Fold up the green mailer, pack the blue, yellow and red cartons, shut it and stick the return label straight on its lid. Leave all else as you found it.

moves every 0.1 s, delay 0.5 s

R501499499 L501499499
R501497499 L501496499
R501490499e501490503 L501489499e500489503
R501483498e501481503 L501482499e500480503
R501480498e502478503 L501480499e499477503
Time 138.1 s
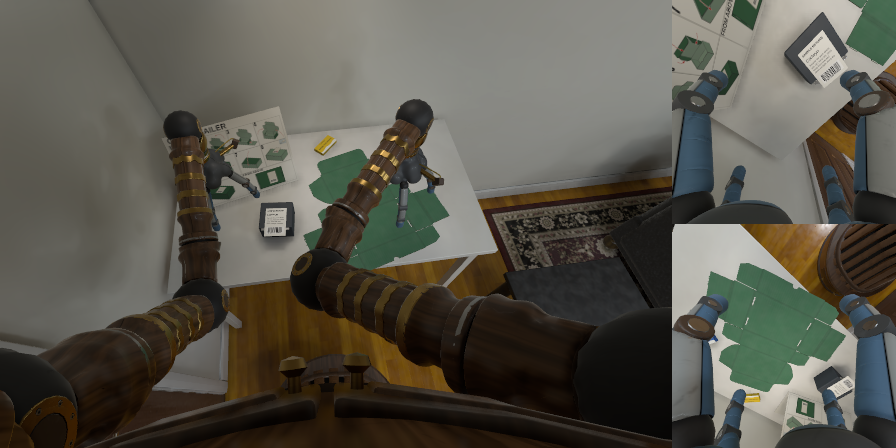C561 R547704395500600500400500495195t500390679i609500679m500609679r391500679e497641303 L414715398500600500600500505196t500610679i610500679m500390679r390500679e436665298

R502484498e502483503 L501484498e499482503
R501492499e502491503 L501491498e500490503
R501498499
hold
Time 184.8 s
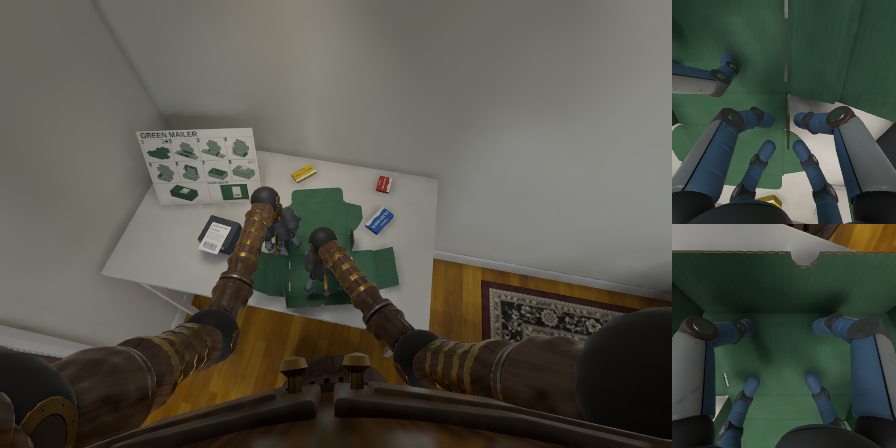C561 R494782358500600500424500565107t500432679i567498678m503558678r432497678e544674276 L458772390508599507435510425045t500533679i532500679m500468679r468500679e441671286

Lt500486502
Rt500499500i500502501r500502500 Lt500486501i490500500m500510500r510500500
Ri499502501r499502500 Lt500485499i490500500m500510499r510500500
Rr498503500 Li490500499m500510499r510500499
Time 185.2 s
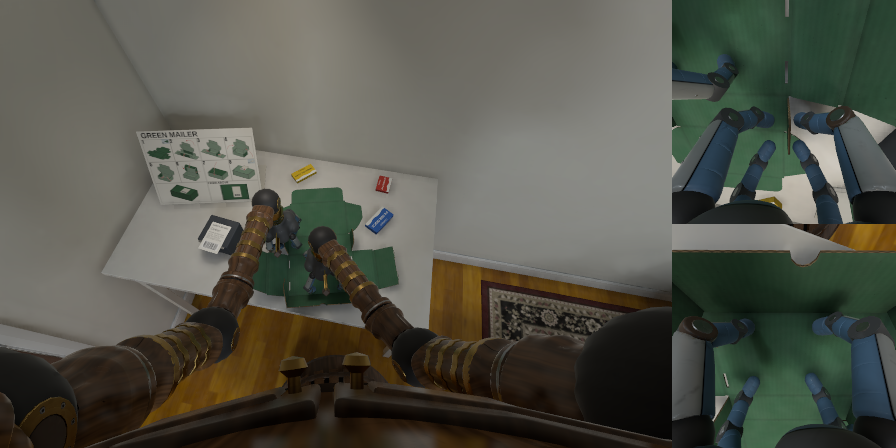C561 R494782359500600500424500566107t500433679i567499678m503559678r433498678e544674277 L458773390508599508435511425045t500533679i532500679m500468679r468500679e441671287

R502516497500500500500t500499500i499504502r498506501 Li488500497m500511498r512500497
Rt500499500i499507503r499509502 Lt500496499i486500495m500512497r514500495
Rt500499501i499509503r499511503 Lt500495499i486501494m500512497r512500495
Lt500493498i485501494m499513496
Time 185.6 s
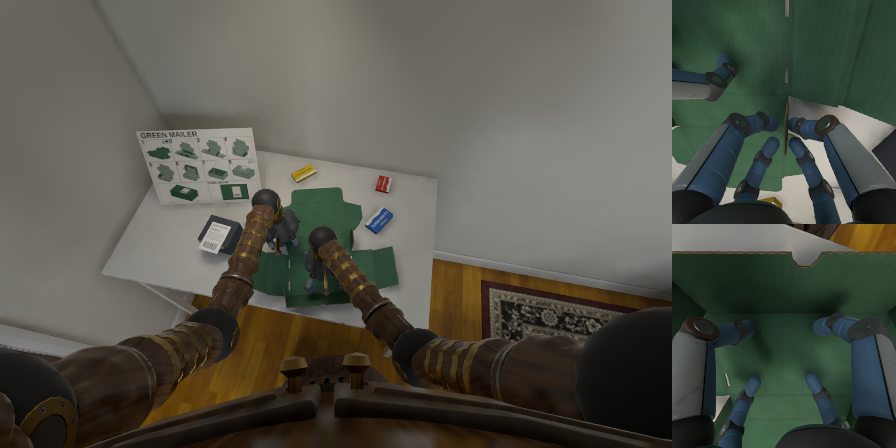C561 R494782359500600500424500565106t500433679i567498678m503559678r433498678e544674277 L458773390508599508435511425018t500517680i521500679m500479679r478500680e441671287

Ri501503501r501504502 Lt500490496i484502492m499514494r517499491
Rt500499500i501503500r501504502 Lt500489493r518498489
Ri502504500r501505502 Lt500487491m498513493r520498488
Rt500499499i502506501r501507502 Lt500487489r520498487
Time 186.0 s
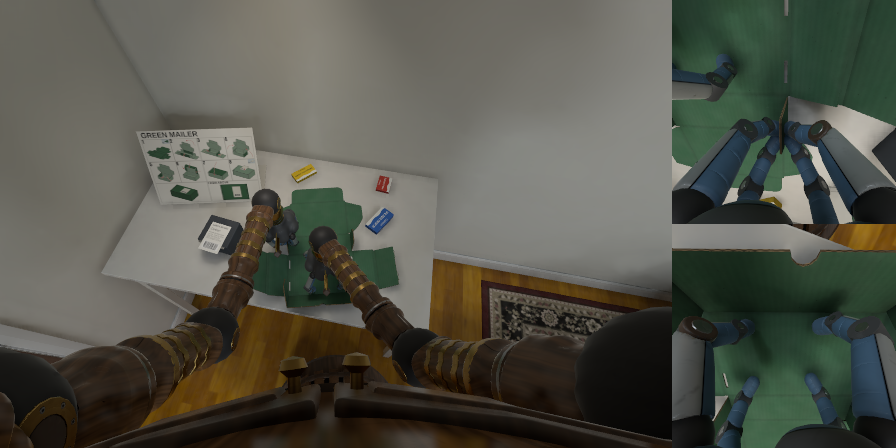C561 R494782359499600500424500565106t500433679i567498678m502559678r432498678e544674276 L458773390508599508435511425006t500512680i513499679m501486679r488501678e441671287

Rt500500499i502508502r501510502 L500500499
Ri501510503r501511502 L501497492504500500500
Rt500501501i500502502r500502500 L502494484509500500500
Ri499503503r499503501 L502494479516500501500t500498502r512500493
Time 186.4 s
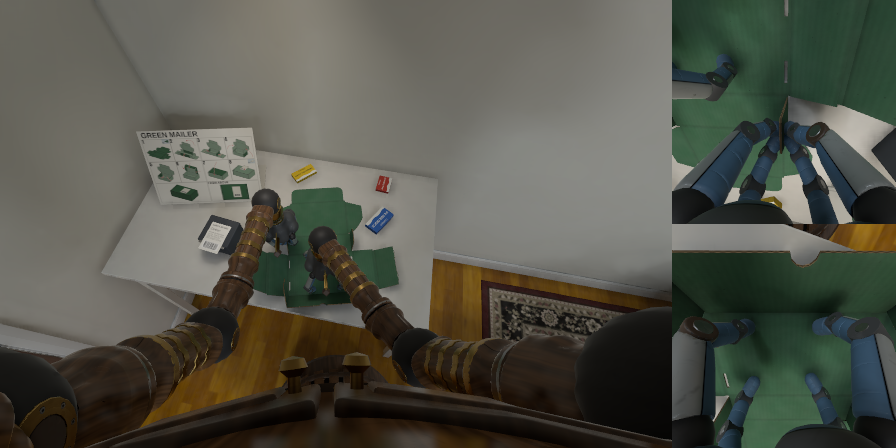C561 R494782359500600500425500566107t500432679i567498678m503558678r433498678e544674277 L458772390508599508435511425005t500511680i513499680m501487680r489500678e441671287

Ri499504503r499505501 L501497478521500502500r519500488
Ri498506504r498507502 L502500476524500502500t500496502r520501487
Rt500503500i498508503r498509503 L502504474525500502500
Ri498509503r499511503 L502506473521500502500t500494498
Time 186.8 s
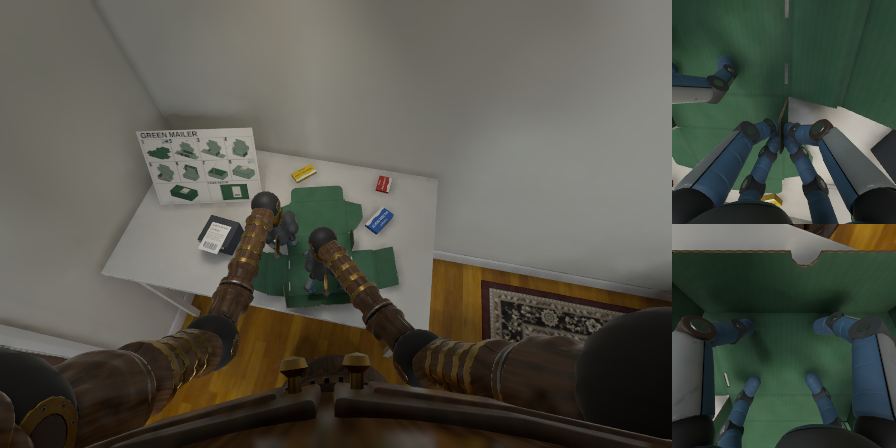C561 R494782358500600501424499566107t500432678i568499678m503559678r433499678e545674275 L458771387508599514435516426004t500510678i513498680m501487680r489500678e441673278

R502517498 L502509474513500501500t500494494i486505492
L502512476503500500500
L502514478495500500500
L502516482491500499500t500499499r509499495
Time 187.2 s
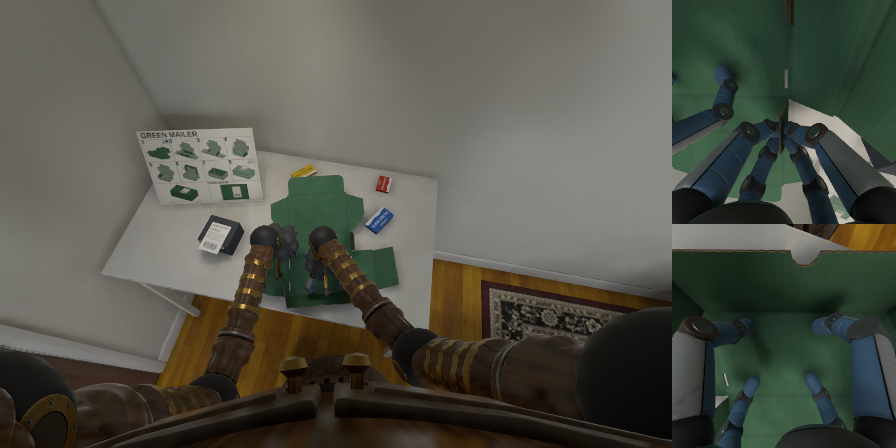C561 R494782359499600500424500565107t500433679i566499679m503559678r432498678e544674277 L459769381505588547434539435005t500510682i512497680m501486681r489500678e445677249

L502518484489500499500t500498499r514498492
L501515489491501499500r518497489
L500509495495501500500r519495488
Lr519493487
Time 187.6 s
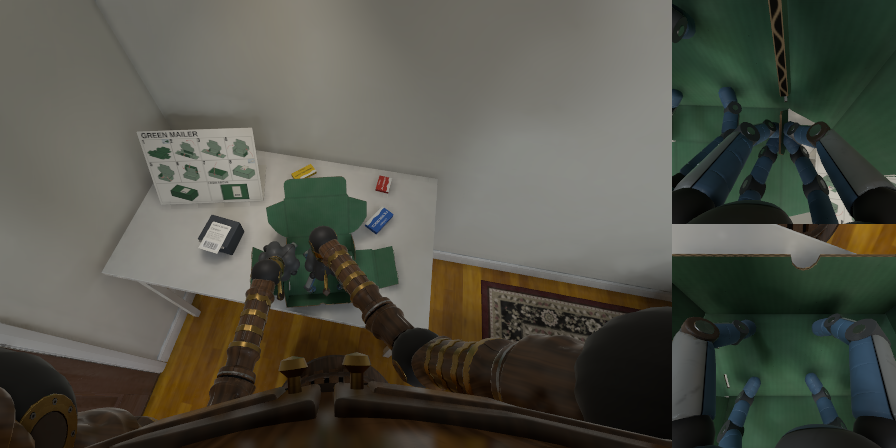C561 R494782359500600500424500566105t500434679i566500679m503559679r432500679e544674278 L459772372504583555434544439006t500512680i511497679m500487681r490501677e446676238

Li487503492m500512493r520491486
Rt500498500i502500499r501500500
R503506498i503500499
R505488497i504501498
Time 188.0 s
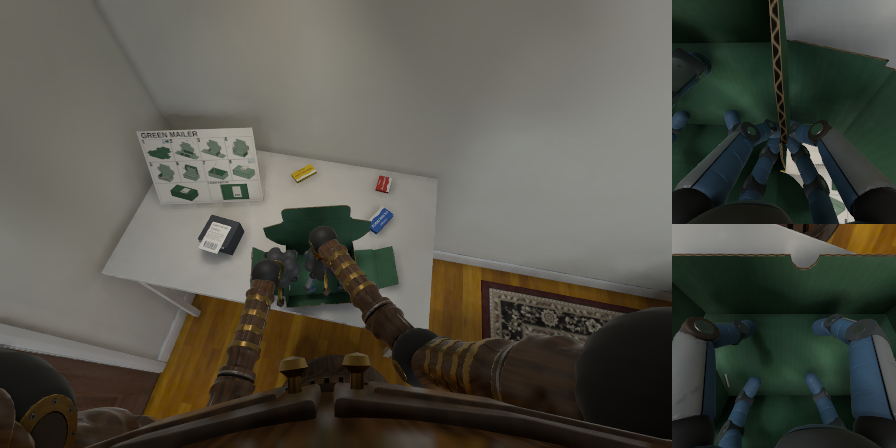C561 R494782359500600500424500566105t500434679i566500680m503559679r432500679e544674277 L460776367505588546434538435006t500513681i511498679m500488680r490502677e446676239

R508467494i505500499
R511451492i501500500
R515447488i498500501
R517446486
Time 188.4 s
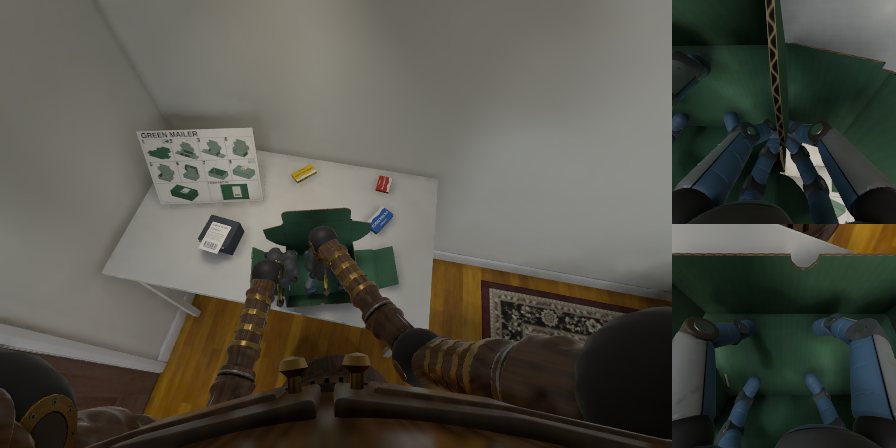C561 R494782359500600500424500566107t500433679i566500679m503560679r432500679e545674276 L460776367505589546434538435006t500513680i511498679m500487680r491501677e446676238

R514460489
R506483495
hold
R500500500
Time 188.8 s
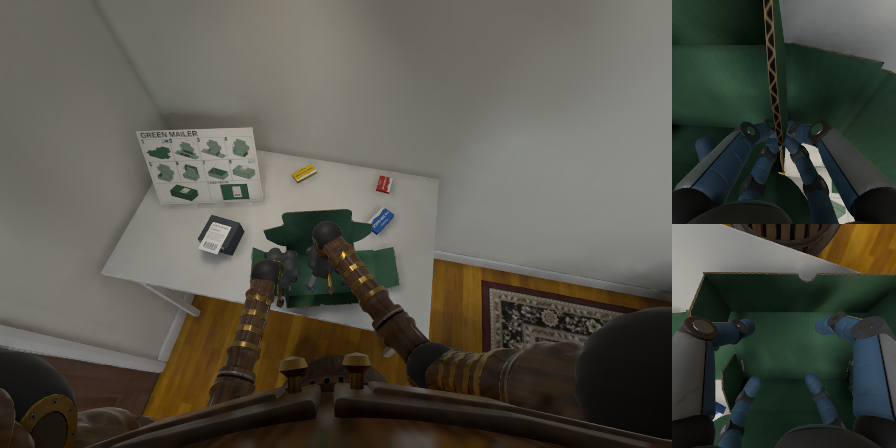C561 R499764355500600501424499565107t500433679i569500678m503560679r433500679e554676267 L460776366505589546434537435006t500513680i511498679m500487680r491501677e446676237

Rt500495500m497505500r503500500
Rt500481500m497517501r509500502
Rt500475498m498517501r507500503
Rt500473496m499517500r515500499
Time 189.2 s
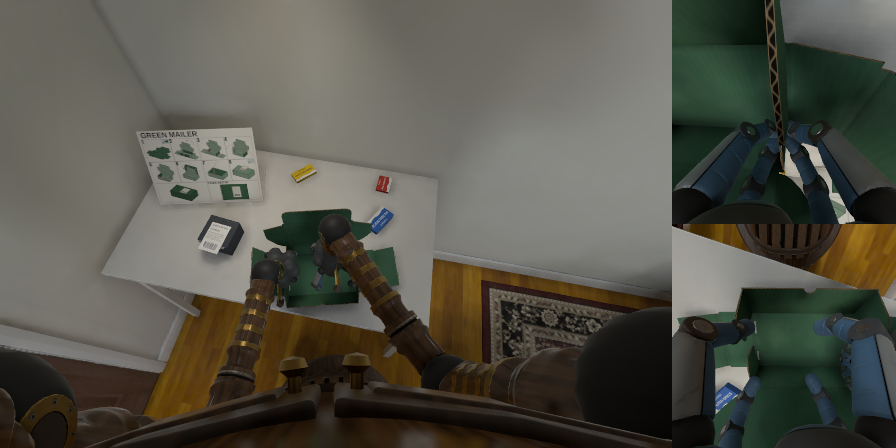C561 R502754352500600500424499565108t500433679i567500679m503560679r433500679e557676264 L460776366505589546434537435006t500513680i511498679m500487680r491501677e446676237

Rt500473494m500518499r517500497
Rt500479494m500518498r517500496
Rt500484496m500518498r516500495
Rt500489497m500515497r516500495
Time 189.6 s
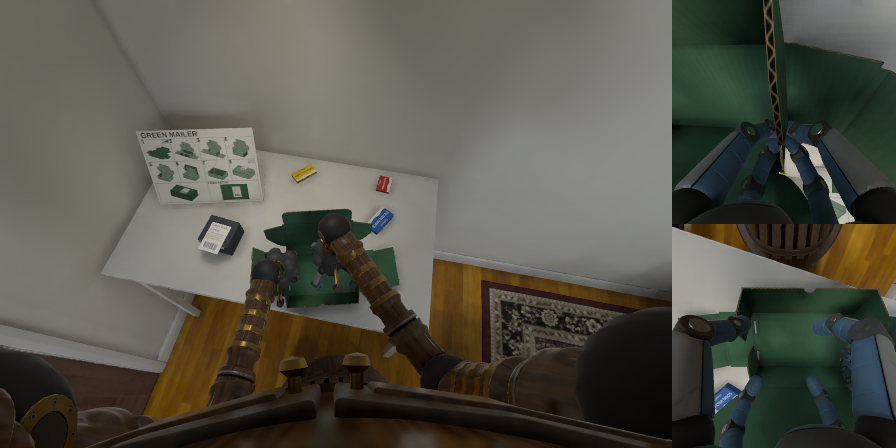C561 R502753352500600500424500565137t500416679i567500679m500572680r438500681e558676264 L460776366505589546434537435006t500513680i511498679m500487680r491501677e446676237

Rt500491498m500512498r516500494
Rt500492497m500509498r515500493
Rt500492497m500507499r515500492
Rt500492497m500506499r514500492
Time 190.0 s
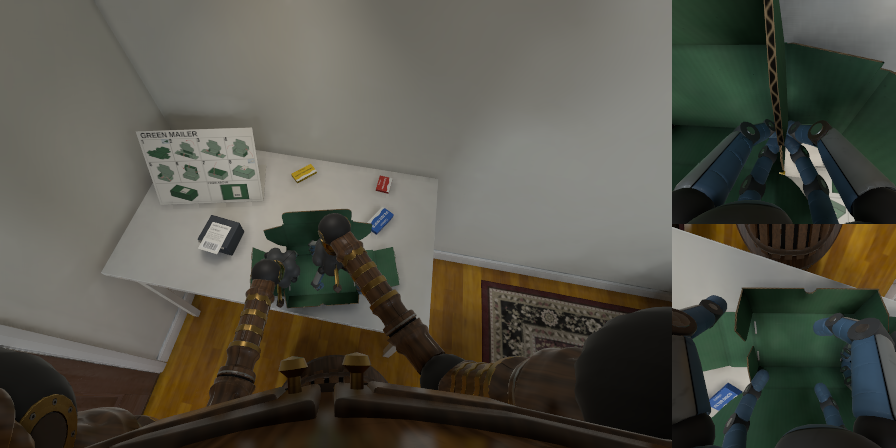C561 R502753352500600500424500565186t500387672i567500679m500593678r457500677e558676264 L460776366505589546434537435006t500513680i511498679m500487680r491501677e446676237

Rt500494498m500505500r514500491
Rt500494497m500505499r513500491
R511500498499507503500t500493497m500505499r512500490
R527501497496518507500t500494497m500506499r512500490
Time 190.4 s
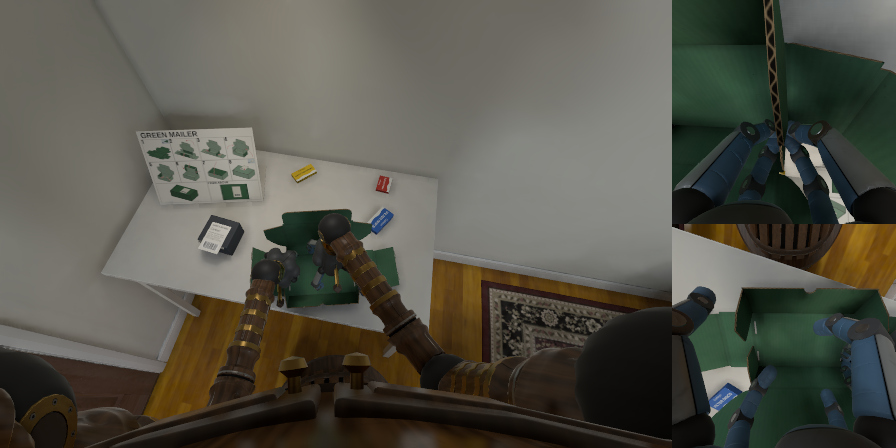C561 R502753352500600500424500565195t500376669i567500679m500606676r476500669e557676264 L460776366505589546434537435006t500513680i511498679m500487680r491501677e446676237

R539502496495525511500t500494497m500505499r511500489
R542502495495527512500t500493496m500505499r511500489
R541503495494527511500t500493496m500506498r510500488
R540503496494527511500t500495496r509500488e521498483
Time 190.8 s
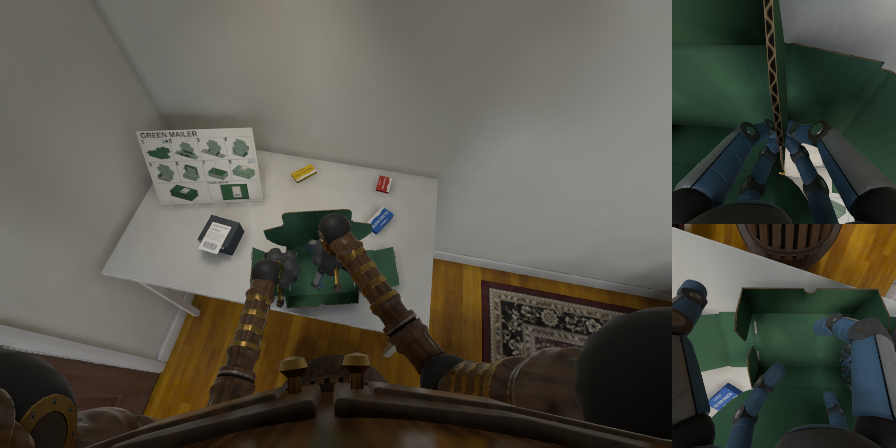C561 R504753352498600500427499568195t500367665i567500679m500612675r492500658e559676263 L460777366505589546434537435006t500513680i511498679m501487680r491501677e446676237

R537506496494525514500t500498498r509500488
R534513496494522517500r508500487
R525523498495515521500r507500487 L501502499
R513533502496507525500r507500488
